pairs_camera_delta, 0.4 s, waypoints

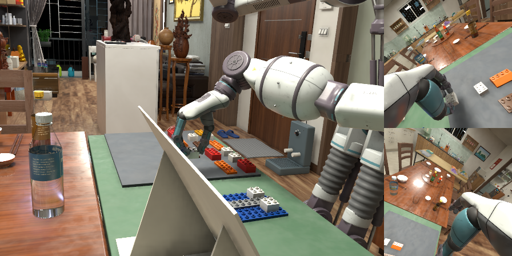R -89 -433 1211, -5 97 25, -98 0 -19, 119, tips 21 -14 152, 30 130 154, 6 130 155. L 2 56 1047, -7 97 24, 93 -2 37, 25, tips 21 -35 153, 34 -80 155, 9 -81 154. Camera 398, 5 -97 -25

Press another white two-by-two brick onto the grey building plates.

R: position x=+0 y=+0 z=-1 rotation rx=+0.1 ry=+0.0 rz=+0.1 | L: position x=+46 y=+22 z=-84 rotation rx=+0.1 ry=+0.0 rz=-0.2 grip=-25 thumb thumb_x=+3 thumb_y=-22 thumb_z=-6 index index_x=-2 index_y=+11 index_z=-3 middle middle_x=+0 middle_y=+11 middle_z=-4
